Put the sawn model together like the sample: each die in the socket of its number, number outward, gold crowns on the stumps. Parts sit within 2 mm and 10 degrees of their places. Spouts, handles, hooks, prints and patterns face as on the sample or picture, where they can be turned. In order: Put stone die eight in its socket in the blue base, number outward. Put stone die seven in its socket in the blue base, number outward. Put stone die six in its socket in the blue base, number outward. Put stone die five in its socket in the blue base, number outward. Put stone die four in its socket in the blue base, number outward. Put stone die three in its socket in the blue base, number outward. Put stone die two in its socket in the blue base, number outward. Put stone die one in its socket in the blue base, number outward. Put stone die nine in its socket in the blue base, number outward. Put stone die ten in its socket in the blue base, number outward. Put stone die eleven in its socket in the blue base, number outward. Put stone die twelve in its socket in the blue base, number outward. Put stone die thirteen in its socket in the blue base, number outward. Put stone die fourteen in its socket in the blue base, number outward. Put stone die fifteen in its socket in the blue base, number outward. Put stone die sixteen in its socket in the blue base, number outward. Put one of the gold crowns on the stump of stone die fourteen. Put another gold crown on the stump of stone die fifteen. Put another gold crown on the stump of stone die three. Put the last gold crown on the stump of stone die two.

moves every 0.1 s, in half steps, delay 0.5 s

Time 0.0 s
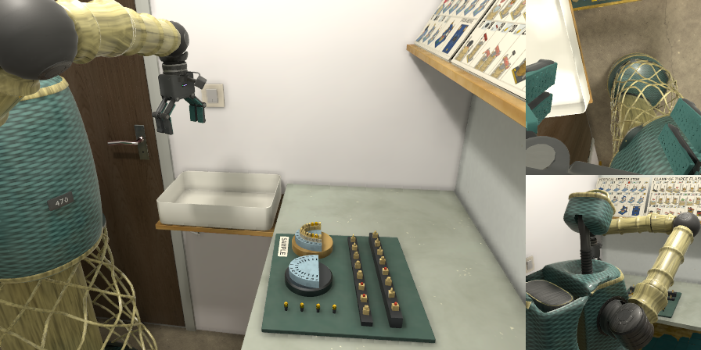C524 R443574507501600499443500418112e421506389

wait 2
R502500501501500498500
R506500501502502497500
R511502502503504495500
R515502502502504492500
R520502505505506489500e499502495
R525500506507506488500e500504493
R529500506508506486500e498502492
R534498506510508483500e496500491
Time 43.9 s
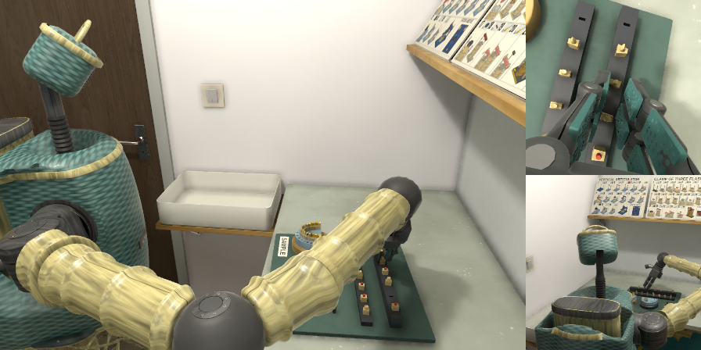C524 R572643453508588546599499484019e482595341

R499490502
R499478502
R496460500498502499500
R487448502498508499500e491476495
R460442501500522500500
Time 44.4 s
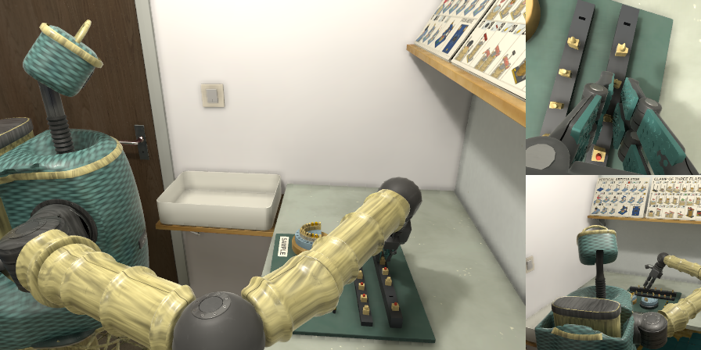C524 R572643453508588547599499484012e482595341

R430448500500540500500
R412464498500554500500e443450451
R408484498501560503500e446456458
R414500499501562503500e453458466
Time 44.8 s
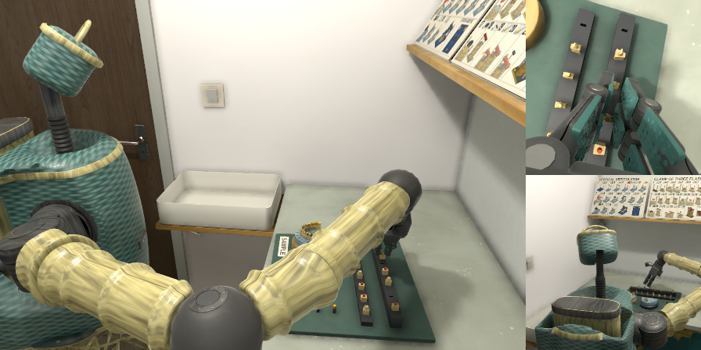C524 R571636453510588546598499481012e481591341

R416500496499562502500e461456479
R412500495499560502500e467458485
R410500497500554500500e474460493
R419508498500542500500e480472495
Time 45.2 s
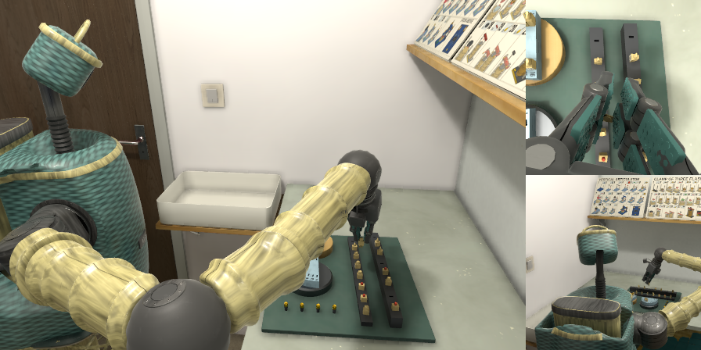C524 R554628453526588540585499447012e470581331

R431514498499528502500e488484497
R456522499501514503500
R480524502
R496516502
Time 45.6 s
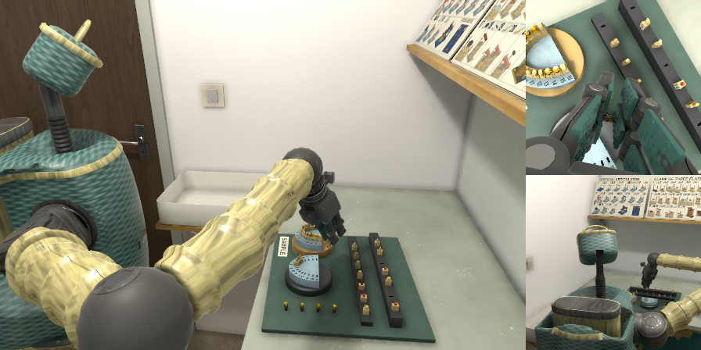C524 R535628452541587526554499416012e462572328

R499506502499500502500
hold
R500500500
hold
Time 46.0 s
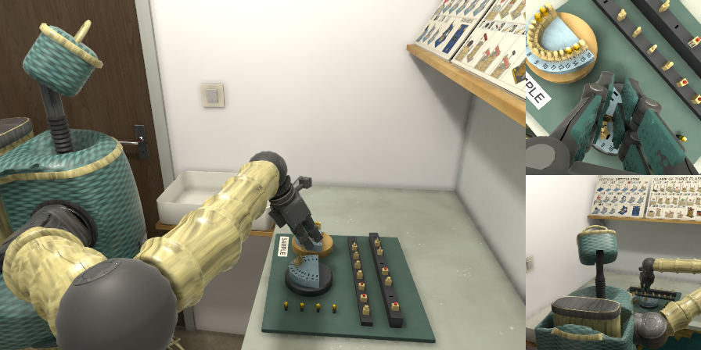C524 R525632452544587521543500410012e460571327

hold
hold
R500500500
hold
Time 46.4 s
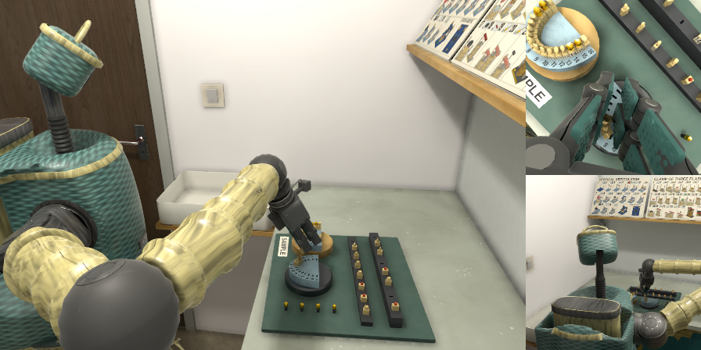C524 R525633452543588520543500410012e460571327

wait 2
R502512501
R502524501499500502500
R502522501
R499510502
R497506501
R497506501
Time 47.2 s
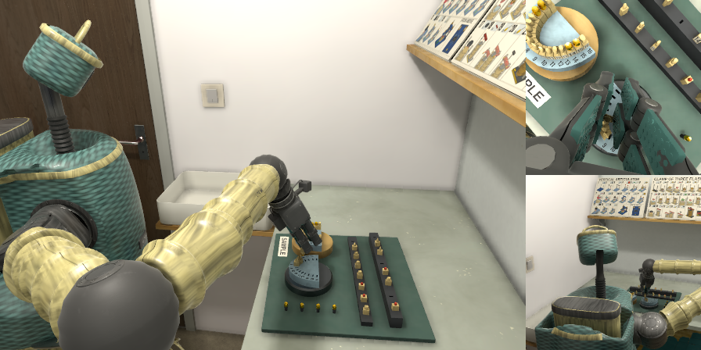C524 R525633452543588520543500410012e461571327

R500506500
hold
hold
R500512500
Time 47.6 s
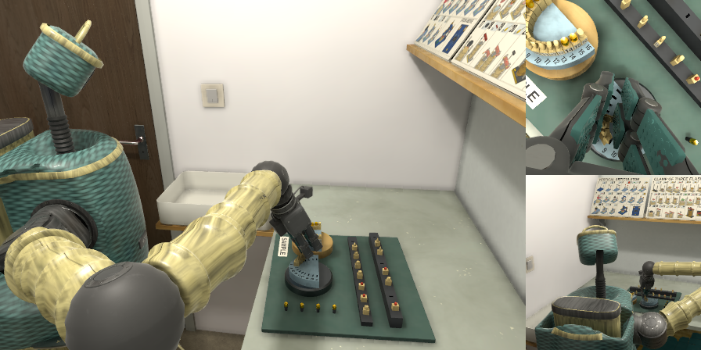C524 R525637452542588520543500410012e461572327

R500520500e507514500
R500516500
hold
R500506500
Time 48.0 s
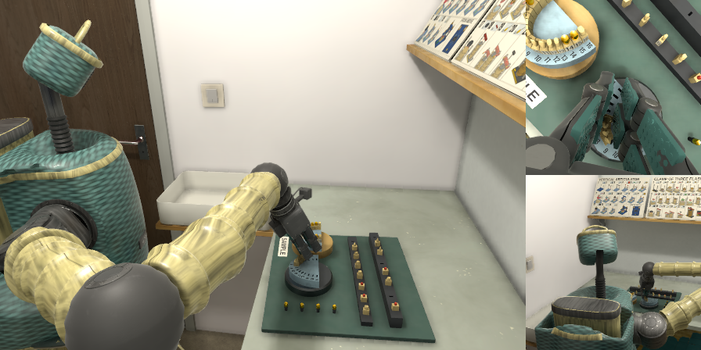C524 R525638452542588520543500410012e461573327

R500502500
hold
hold
R500502500500500500510
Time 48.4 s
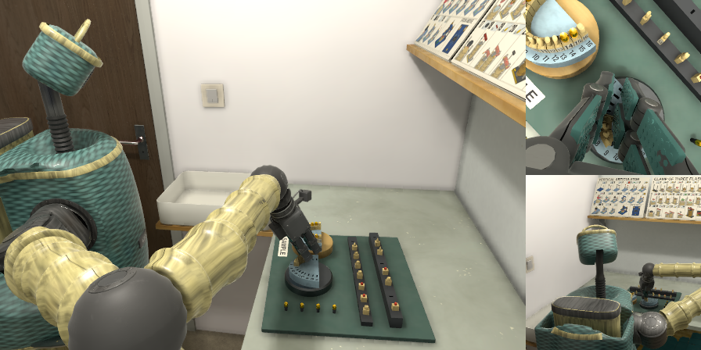C524 R525639452543588520543500410012e462574327

R500502500500500500507
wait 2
R499494502
R500486500
R502476501
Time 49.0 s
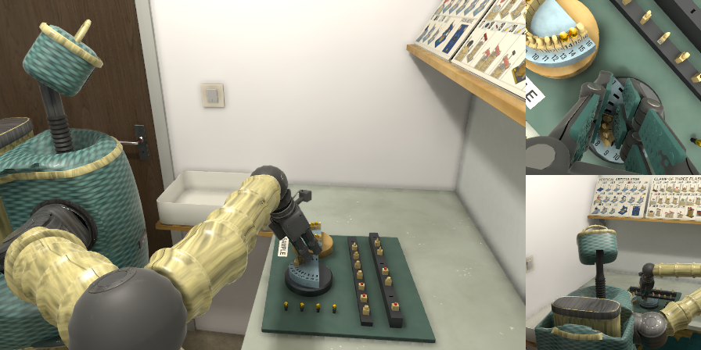C524 R525640452543588520543500410022e462574327

R505466503500502500500
R520464505500518500500
R541472509499542502500e530468544
R557482511499562502500e547464566
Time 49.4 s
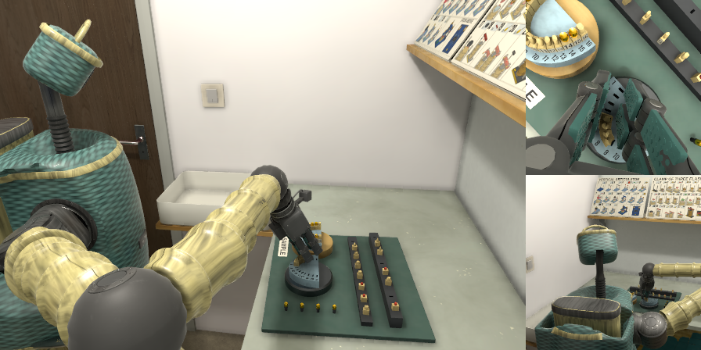C524 R525639452543588520543500410019e462573327

R558492509498574499500e553460579
R548498506498580499500e551458585
R542500504498582499500e549464588
R540500503498584499500e548470590
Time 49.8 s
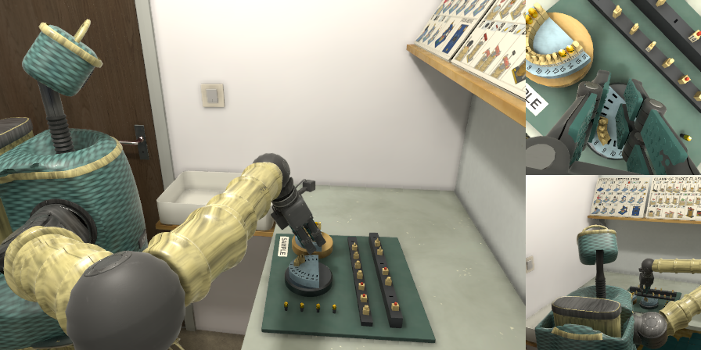C524 R530632452545588514529500404019e464568332

R537500504498584499500e545476591
R535500507498584499500e542482589
R534504506498584499500e541490586
R535506507498582499500e540500581
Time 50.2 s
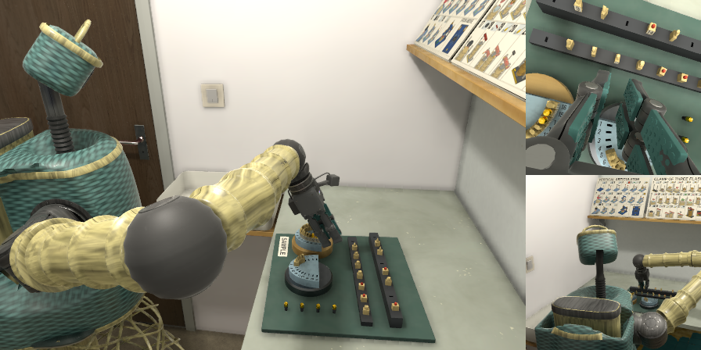C524 R540631454545589487473500404019e475560349

R534512509498582499500
R532522513498578499500e525488586
R531532514498570499500e517476588
R524542510498554499500e515484572
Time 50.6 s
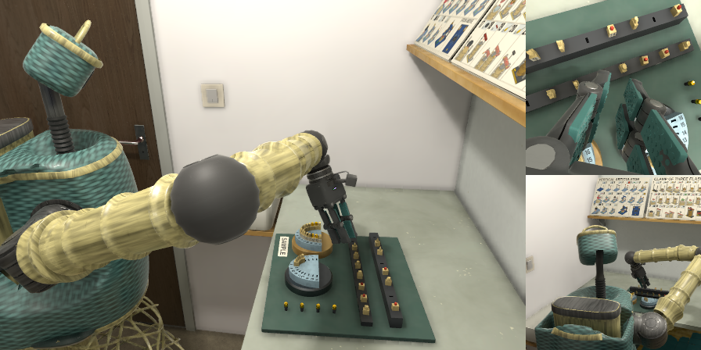C524 R548631455529589463421500439019e484556368

R514554504501534498500
R504552500501516498500
R500538500
R499520502
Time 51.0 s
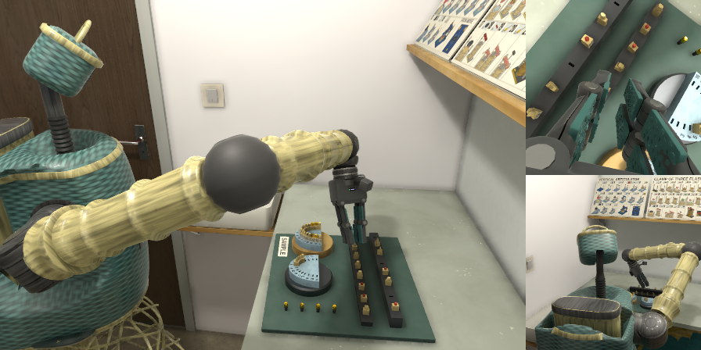C524 R556636457504588453400500492019e490555386

hold
R500502500
hold
hold
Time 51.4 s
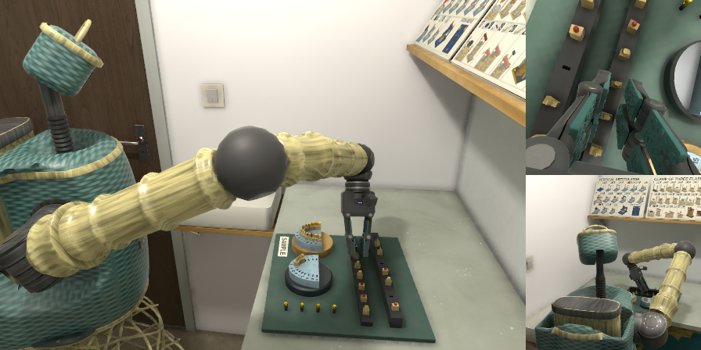C524 R558646457496588453400501509019e493556392

R500500500500500500481
R500502500
hold
hold
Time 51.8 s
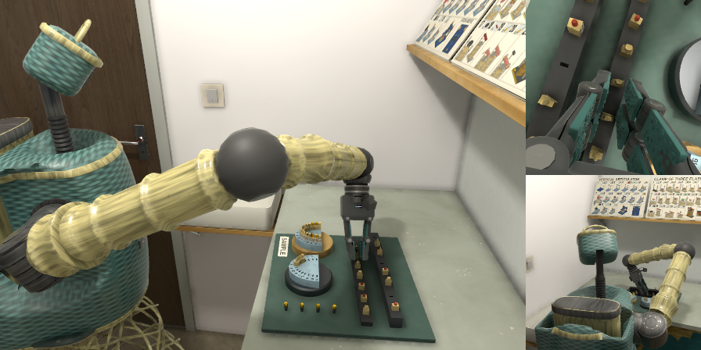C524 R558647457497588453400501508019e493557392

hold
R500492500e499502497
R500482500e498498496
R498466499500496500500e491486495
R496452500500488500500e486476492
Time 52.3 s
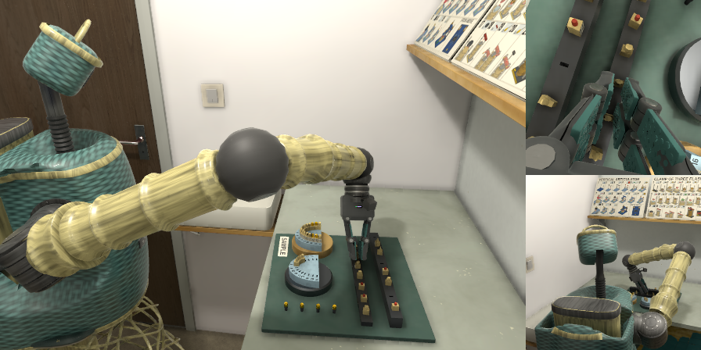C524 R558647457497588453400501509012e493557392

R490442497500466500500e476466478
R483440494500442500500e465460458
R472452492500426500500e459464440
R467464489500420500500e458474427
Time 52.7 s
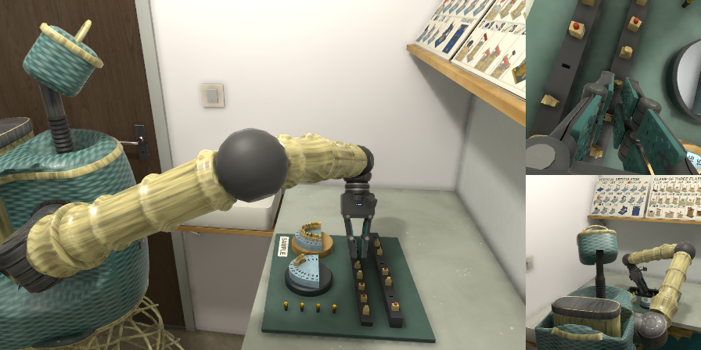C524 R558644457497588453400501507012e492556391

R466478491499418502500e458486418
R465486493501418503500e459496414
R461492495502418501500e457506409
R458496496502416501500e457516406
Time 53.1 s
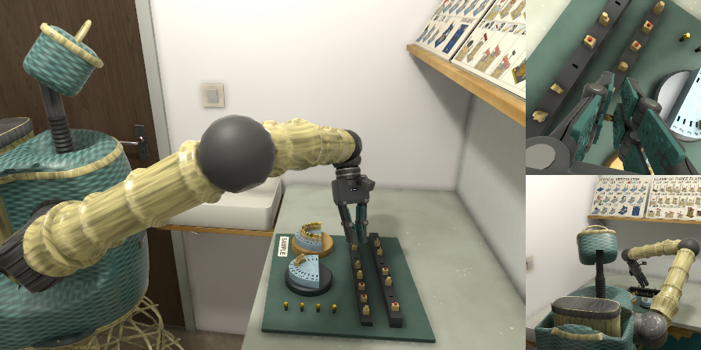C524 R554632456515588455405501469012e486548382

R456500495500416500500e456526403
R455500494500418500500e454534402
R450502493502422501500e452538405
R448502494502430501500e453540413
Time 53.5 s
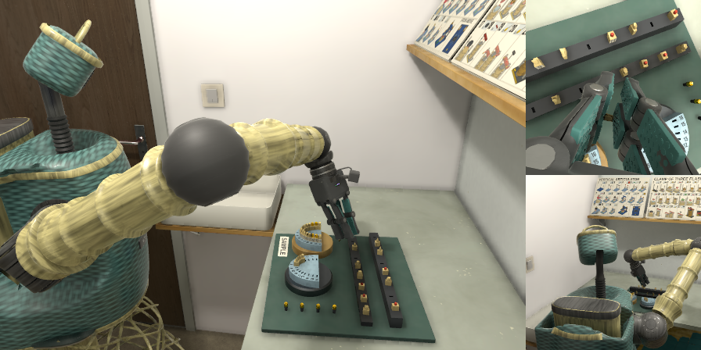C524 R546628455538588472441500420012e476547365

R450510493502444501500e462538432
R458518493499460502500e474534451
R473524495499478502500
R487524499
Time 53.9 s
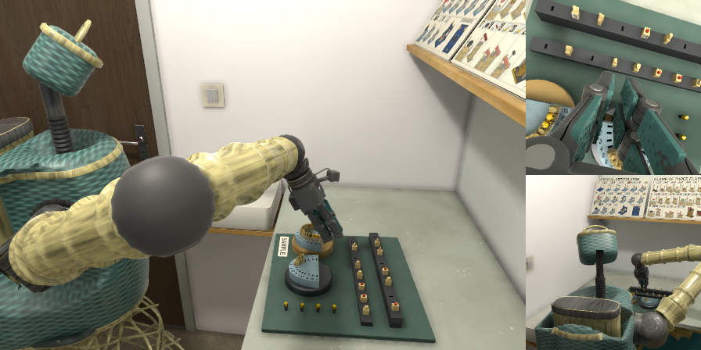C524 R536628453548588499498500400012e466553344

R497514501502498501500
hold
R500500500
hold
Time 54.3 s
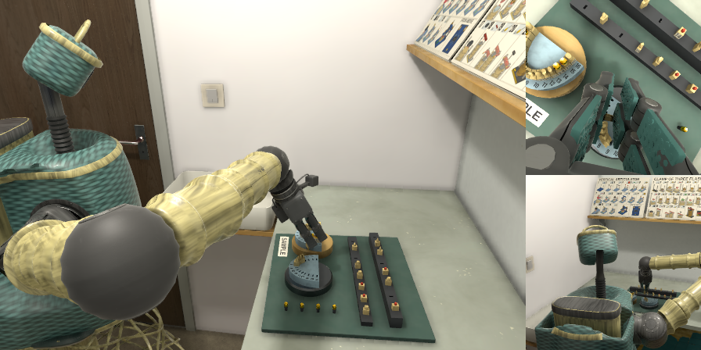C524 R527631452546588513529499404012e460560333

R499502502
R500512500499500502500
R500522500
R500520500
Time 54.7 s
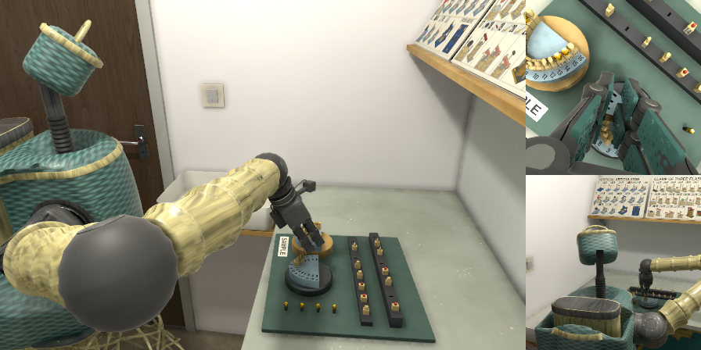C524 R527633452545588514530500405012e460561332

R500512500
R497508501
R499508502
hold
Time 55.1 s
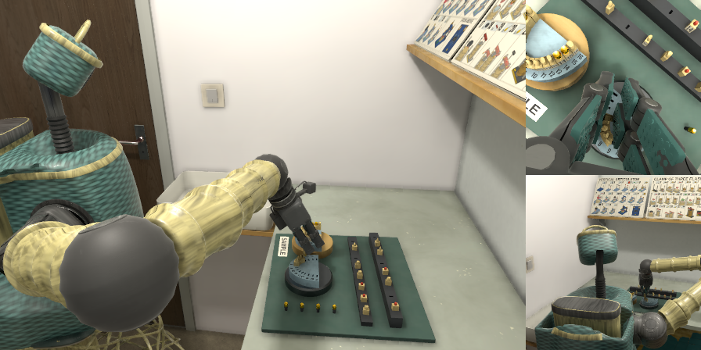C524 R527636452545588514530500405012e461561333

hold
hold
R500512500
R500520500
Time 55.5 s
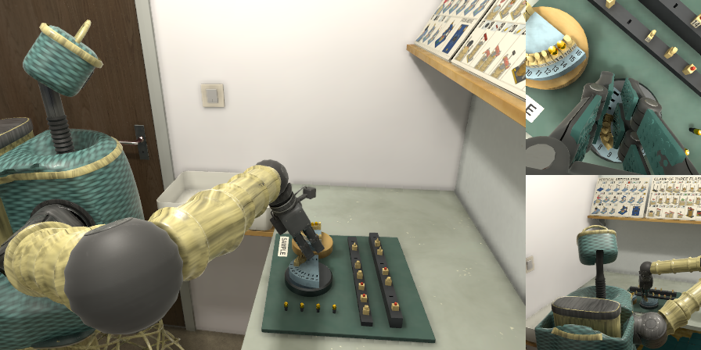C524 R527638452545588514530500405012e461562333

R500518500
hold
R500506500
R500502500499502502500
hold
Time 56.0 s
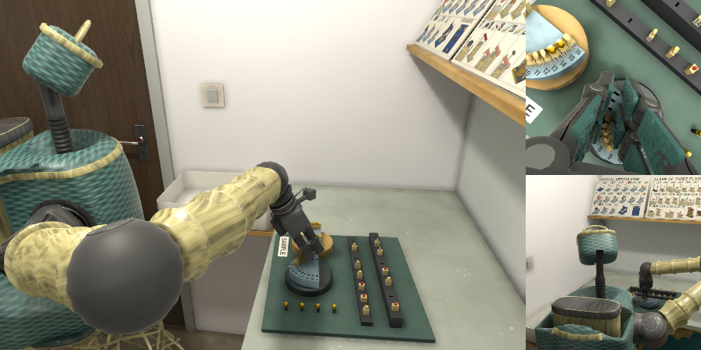C524 R527640452545588514530500405012e462563333

hold
R500502500500500500510
R500502500500500500507
hold
hold
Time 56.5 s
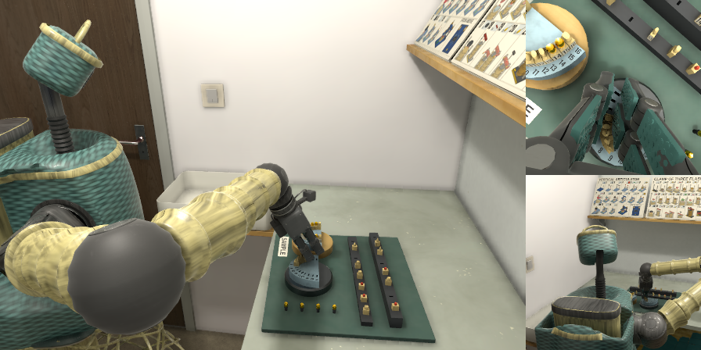C524 R527640452544589514529500404012e462562333

R499496502
R499490502e499502497
R500482500e497500498
R501472498e492492498
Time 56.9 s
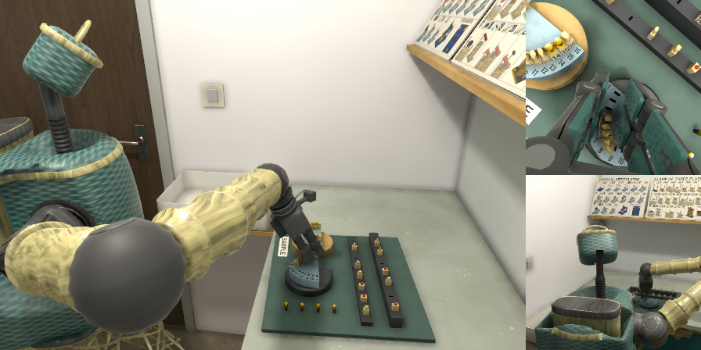C524 R527640452544589514529500404019e462562333

R506462494500506500500e490484501
R525466475500526500500e492480505
R543474456500548500500e499478513
R547486449498564499500e509476524
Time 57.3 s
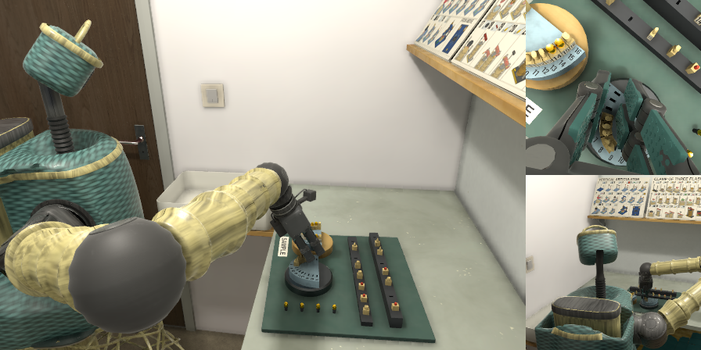C524 R527639452544589514529500404019e462562333

R542496451498574499500e518474536
R537500455498578499500e522472544
R533498457498580499500e526474549
R529498459498582499500e530476551
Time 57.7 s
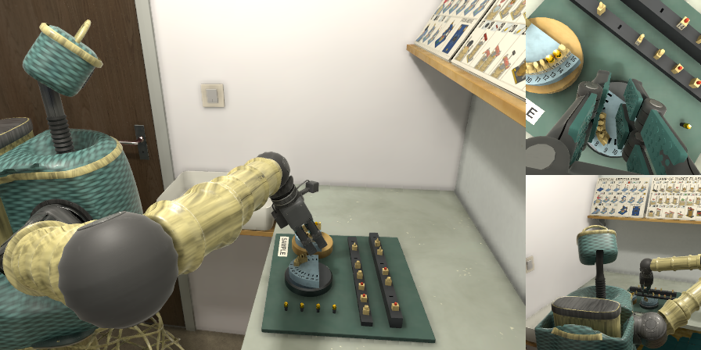C524 R530632448546589508517500401019e460558334

R529500459498584499500e530480551
R528502461498582499500e531486549
R527504460497580501500e530494544
R528506461498580499500e531500542
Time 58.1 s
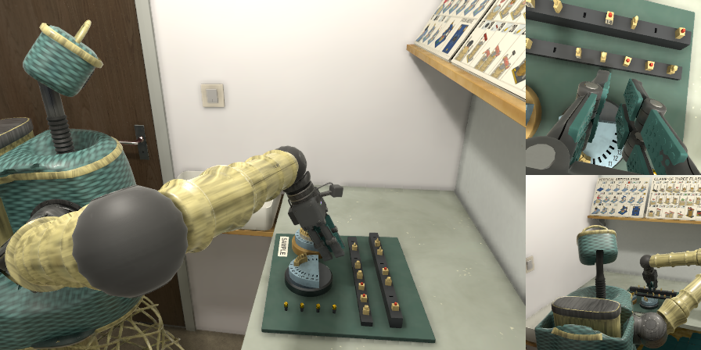C524 R539631437543589483463501407019e464553342

R528514461498580499500e529508537
R528526466498572499500e531516530
R525540471498560499500e530524523
R517552480498540499500e527528514
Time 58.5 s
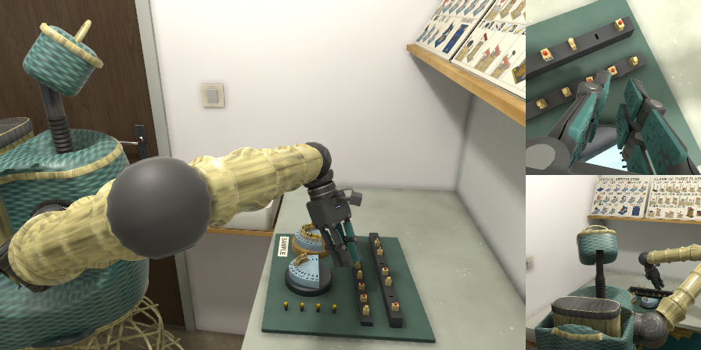C524 R545631428526589462417501445019e471550351

R506556490500520500500e520528505
R502544497500508500500e512520503
R500530500e508512502
R499514502e504506500
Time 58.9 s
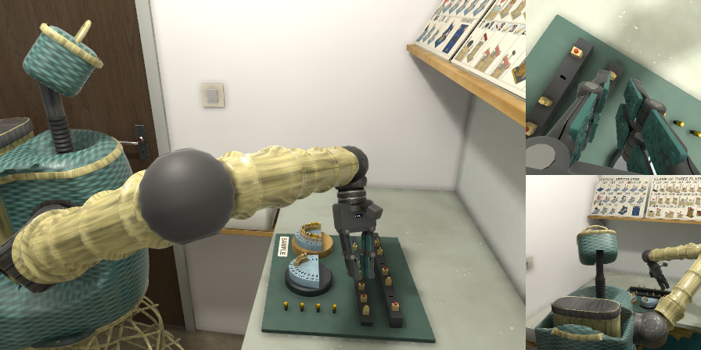C524 R551635420502588453400501498019e477554358

hold
hold
hold
R499500502500500500481
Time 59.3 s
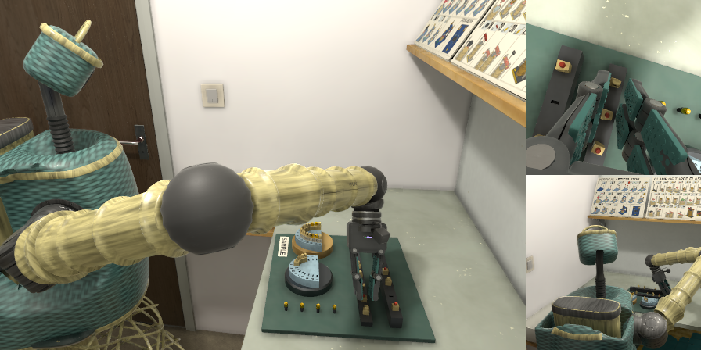C524 R553646418494588453401501513019e480558359

R499502502
hold
hold
hold
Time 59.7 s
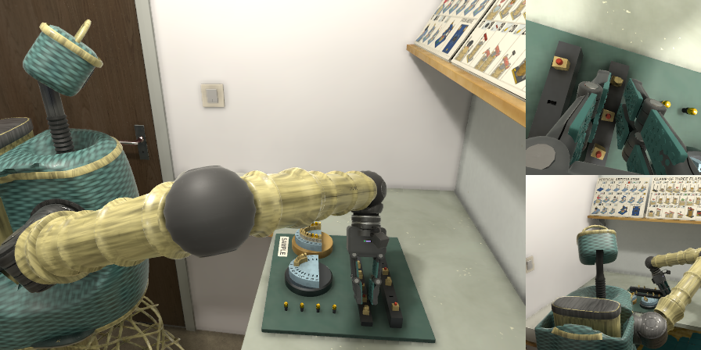C524 R553647418495588453401501513019e480559358

R500492500
R500482500
R499464502500496500500
R497452505500490500500e486480496
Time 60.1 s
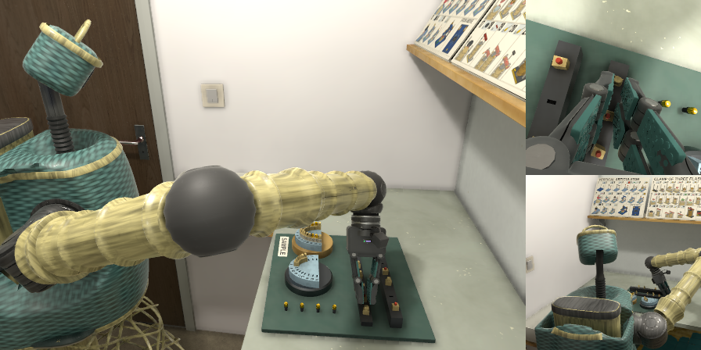C524 R553647418495588453401501513012e480559359

R491442515500468500500e478476489
R484440526500446500500e471470482
R478450533500432500500e467472478
R473466540500424500500e467482470
